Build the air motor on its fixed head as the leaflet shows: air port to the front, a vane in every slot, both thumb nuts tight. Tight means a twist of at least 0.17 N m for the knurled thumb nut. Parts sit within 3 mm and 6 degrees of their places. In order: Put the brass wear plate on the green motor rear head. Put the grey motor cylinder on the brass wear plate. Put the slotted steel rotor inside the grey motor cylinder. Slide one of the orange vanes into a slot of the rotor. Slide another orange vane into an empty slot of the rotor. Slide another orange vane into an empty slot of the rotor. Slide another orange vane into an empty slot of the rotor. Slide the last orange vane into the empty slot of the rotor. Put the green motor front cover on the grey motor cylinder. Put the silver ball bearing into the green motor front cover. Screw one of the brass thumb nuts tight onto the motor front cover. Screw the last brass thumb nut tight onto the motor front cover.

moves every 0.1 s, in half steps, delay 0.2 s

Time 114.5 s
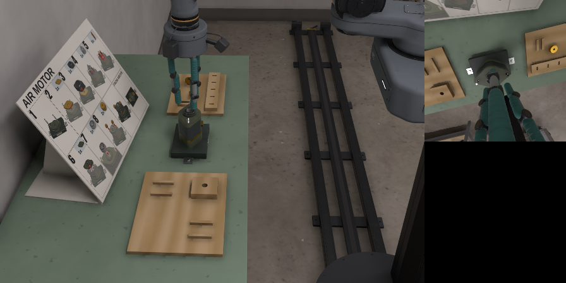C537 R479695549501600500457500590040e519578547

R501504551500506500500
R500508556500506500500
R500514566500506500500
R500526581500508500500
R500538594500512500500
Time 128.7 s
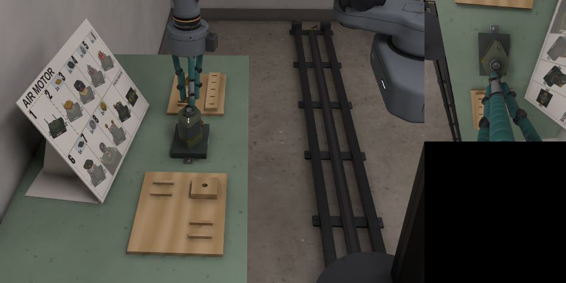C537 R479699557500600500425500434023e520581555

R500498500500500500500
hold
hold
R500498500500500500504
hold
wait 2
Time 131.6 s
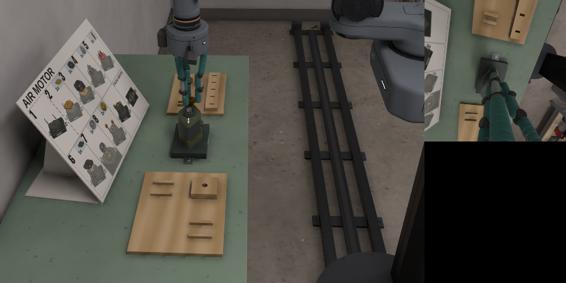C537 R479699556501600500566499575023e517580550

R500496500500564500500
R500496500500590500500
R502496501502602501500
R502496501502604501500
R502496501500604500500
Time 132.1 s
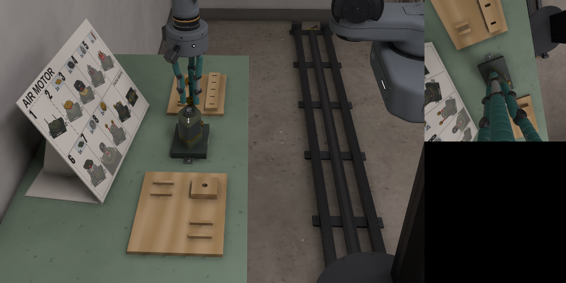C537 R479699556501600500597499523023e517581549

R502496501500604500500
R502496501502604501500
R502496501502606501500
R502496501500606500500
R502496501500604500500
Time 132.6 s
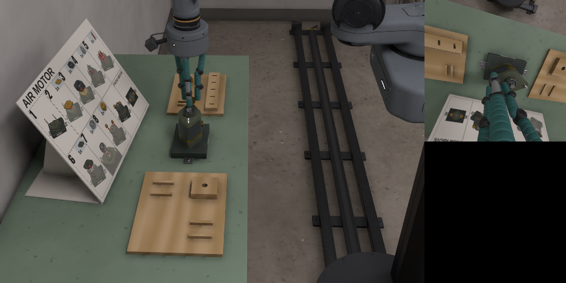C537 R479699556501600500572499431023e517581546

R502496501500604500500
R502496501500596500500
R502496501502558501500
R502496501501520498500
hold
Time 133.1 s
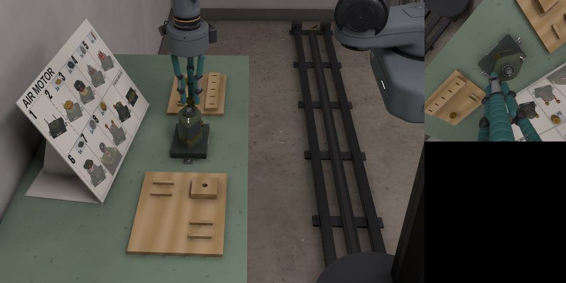C537 R479699556500600500488500401023e518582544

R502496501500500500500
hold
hold
R502496501500456500514
R502496501500412500506
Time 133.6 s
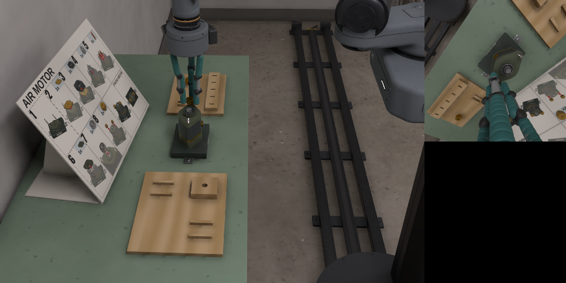C537 R479699556501600500484500401023e518582544

R502498501500394500500
R501500498500394500500
R500500497500396500500
R498500499500396500500
R500500500500396500500
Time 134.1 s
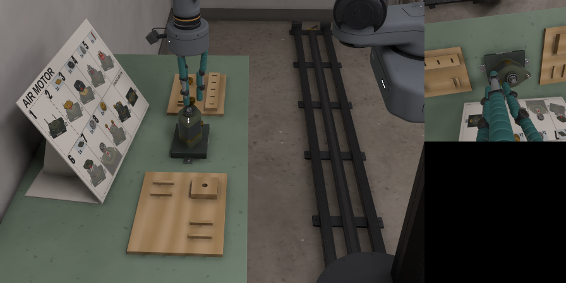C537 R480698557501600500553500415029e518581545

R500500500500396500500
R500500500498398499500
R500500500498396499500
R500502500500396500500
R500500500500396500500
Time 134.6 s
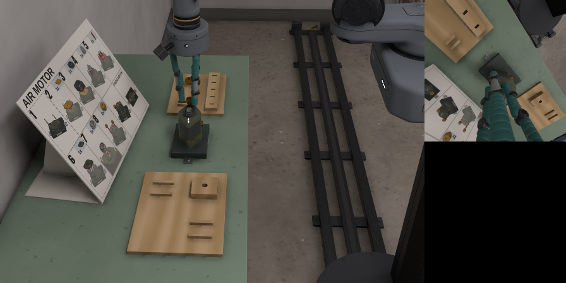C537 R479698557501600500600499508029e517580547

R500500500500396500500
R500500500498398499500
R500500500498398499500
R500500500500396500500
R500500500500396500500
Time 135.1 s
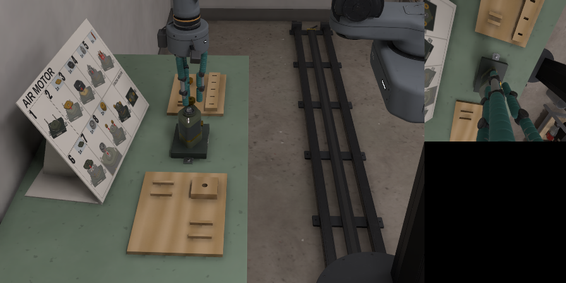C537 R479699557501600500548499588029e517580549

R500500500500396500500
R500500500498398499500
R500500500498396499500
R500500500500398500500
R500500500500398500500
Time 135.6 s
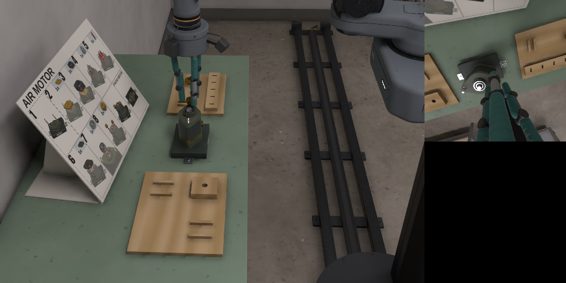C537 R479699557501600500452500588029e518580551

R500500500500398500500
R500500500500396500500
R500500500500396500500
R500500500500396500500
R500500500500396500500
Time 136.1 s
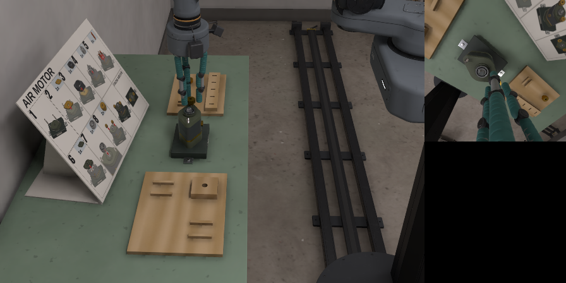C537 R479699557500600500402500519029e519580553

R500500500500402500500
R500500500500440500500
hold
hold
R500500500500500500488
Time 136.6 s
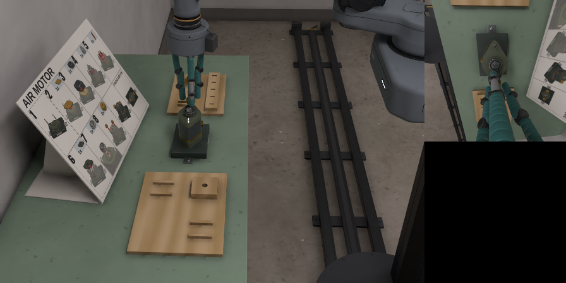C537 R479699557500600500422500437029e520581555

hold
hold
hold
hold
hold
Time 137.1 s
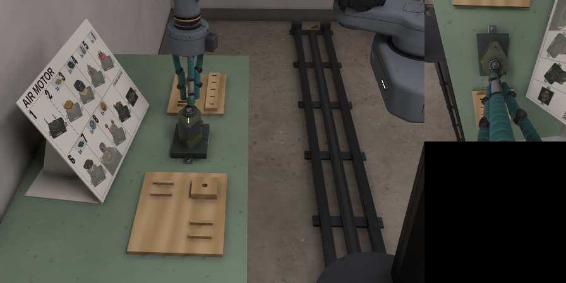C537 R479699557500600500422500437023e520581555

R500500500500502500493
R500500500500502500504
hold
hold
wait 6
R500502500500544500500
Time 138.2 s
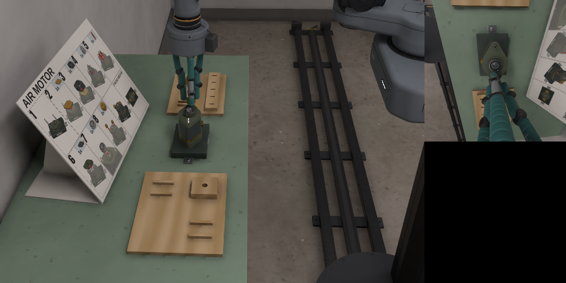C537 R479699557500600500422500438022e520581555

R500502500500588500500
R500502500500602500500
R500502500498604499500
R500502500498604499500
R500502500500604500500
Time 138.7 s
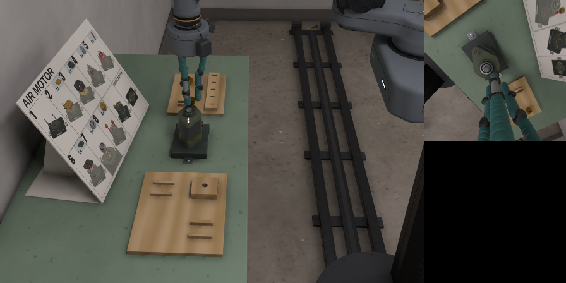C537 R479699557500600500401500485022e519581554

R500502500500602500500
R500502500500604500500
R500502500500604500500
R500502500500604500500
R500502500500602500500
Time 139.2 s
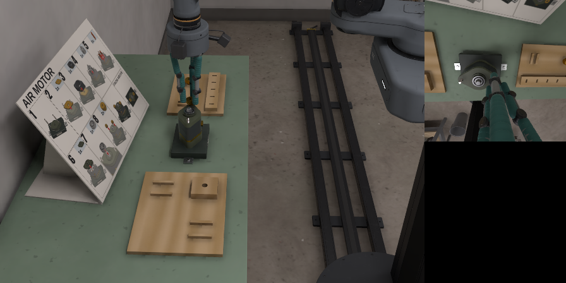C537 R479699557501600500441500581022e518580552

R500502500500602500500
R500502500500604500500
R500502500500604500500
R500502500500602500500
R500502500500604500500
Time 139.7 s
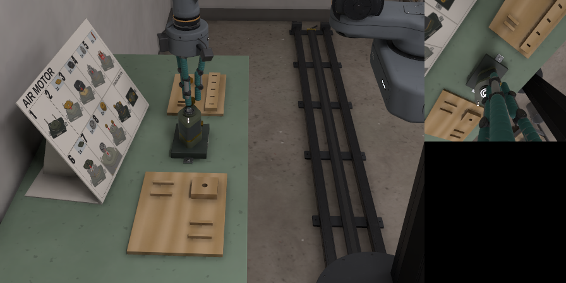C537 R479699556501600500526500596022e517580550

R500502500500606500500
R502502501500604500500
R502502501502602501500
R502502501502604501500
R502502501500604500500
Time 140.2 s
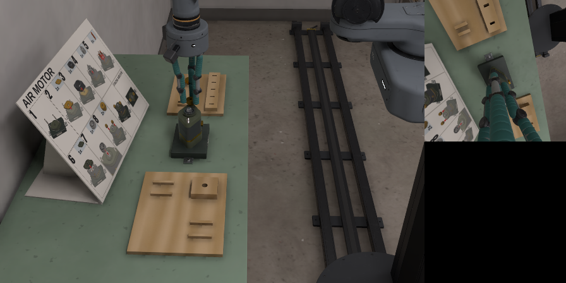C537 R479699556501600500598499521022e517581548

R502502501500604500500
R502502501500604500500
R502502501500604500500
R502502501500602500500
R502502501500604500500
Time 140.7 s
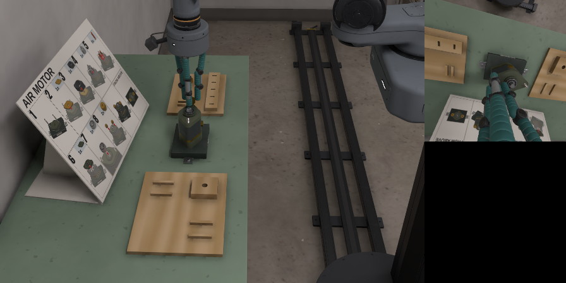C537 R479699556501600500572499430022e518581546

R502502501500604500500
R502502501500596500500
R502502501500560500500
hold
hold
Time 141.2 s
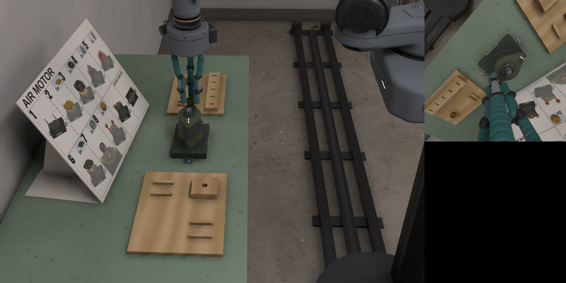C537 R479699556500600500487500401022e518582544

hold
R500500500500500500500
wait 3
R502500501501456498515
R502502501501412498507
R502502501500398500500
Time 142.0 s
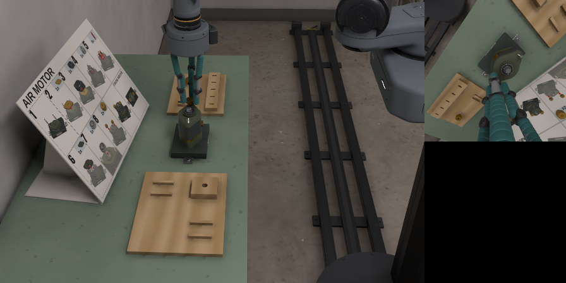C537 R479699556500600500483500401022e518582543

R499500502500398500500
R498500499500396500500
R498500499498396499500
R500500500498398499500
R499500502500398500500
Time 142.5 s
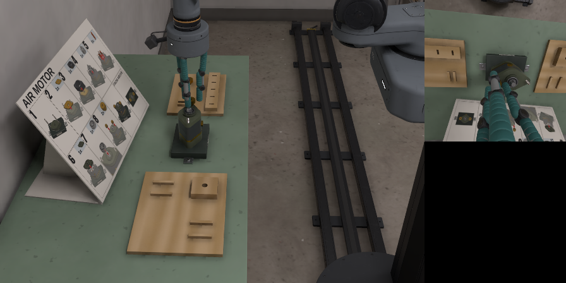C537 R479699556501600501575500434029e518582545

R500500500499398502500
R500500500498396499500
R500500500500398500500
R500500500500398500500
R500500500498396499500
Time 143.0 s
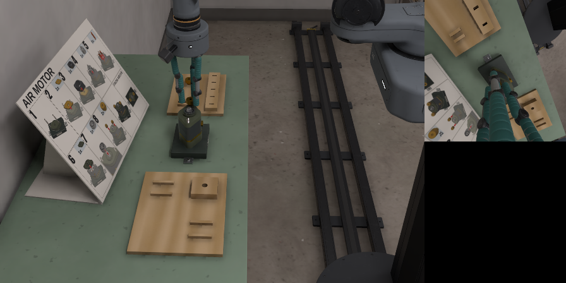C537 R479699557501600500597499525029e517581547

R500500500498396499500
R500500500500400500500
R500500500500398500500
R500500500498396499500
R500500500498398499500
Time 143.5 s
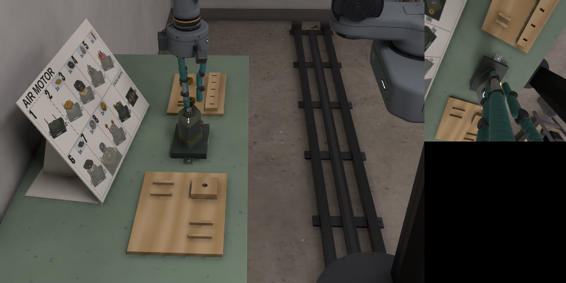C537 R479699557501600500542499591029e517580549

R500500500500398500500
R500500500500398500500
R500500500500396500500
R500500500500398500500
R500500500498398499500
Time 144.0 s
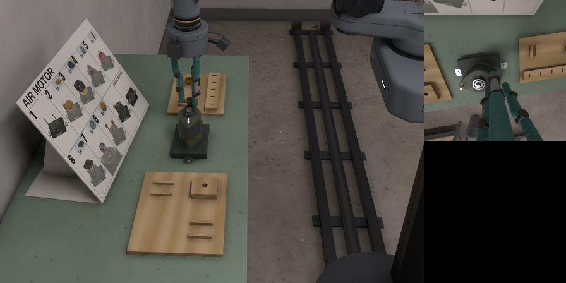C537 R479699557501600500440500580029e518580552

R500500500498398499500
R500500500500398500500
R500500500500398500500
R500500500500398500500
R500500500500406500500
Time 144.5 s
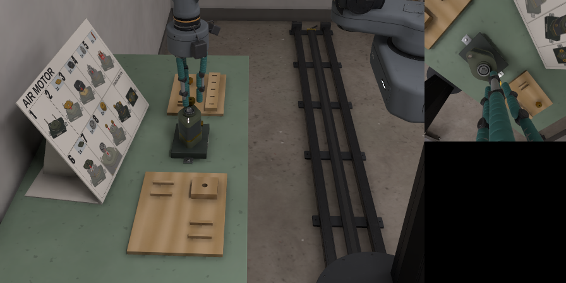C537 R479699557501600500400501494029e518581553

R500500500500440500500
hold
R500500500500498500500
R500500500500500500487
hold
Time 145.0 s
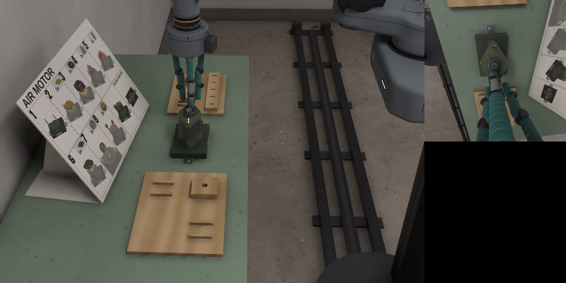C537 R480699557501600500418501442029e519581554

hold
hold
hold
hold
R500500500500502500494
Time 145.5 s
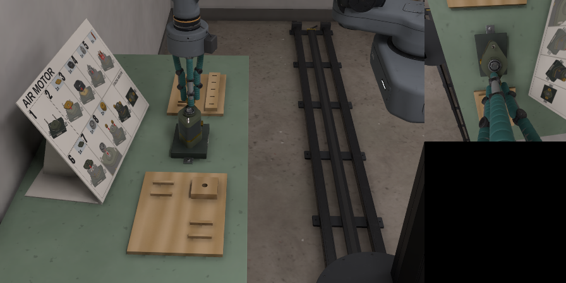C537 R479699557501600500419501442022e519581554

hold
R500500500500500500500
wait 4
R500500500500544500500
R500500500500586500500
R500500500500600500500
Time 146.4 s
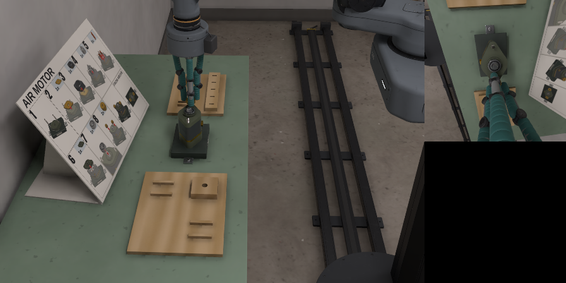C537 R479699557501600500418501442022e519581554

R500500500500602500500
R500500500500602500500
R500500500500604500500
R500500500500602500500
R500500500500602500500
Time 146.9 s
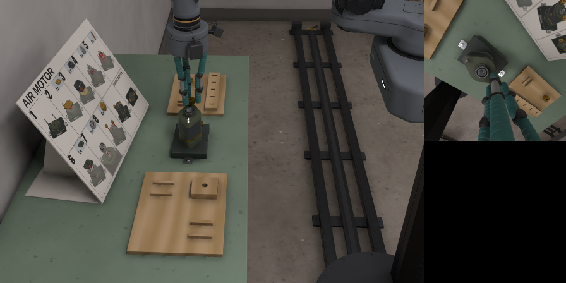C537 R479699557501600500402501520022e518581553

R500500500500602500500
R500500500500604500500
R500500500500602500500
R500500500500602500500
R500500500502602501500
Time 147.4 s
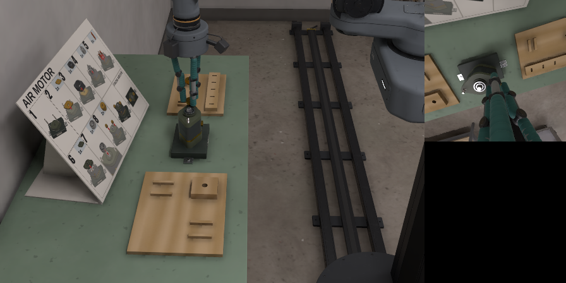C537 R479699557501600500472500596022e517581551

R500500500502602501500
R500498500500604500500
R500498500500602500500
R500498500500602500500
R500498500500602500500
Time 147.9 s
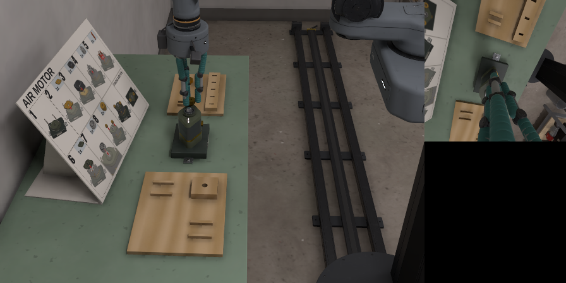C537 R479699556501600500564499577022e517580549

R502498501500604500500
R502498501500604500500
R502498501502602501500
R502498501502602501500
R502498501500604500500
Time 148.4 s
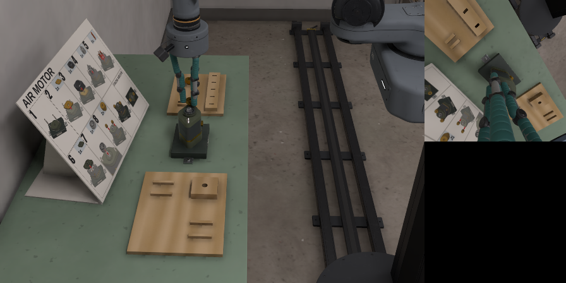C537 R479699556501600500600499490022e517581547

R502498501500604500500
R502498501500602500500
R502498501500602500500
R502498501500602500500
R502498501500596500500
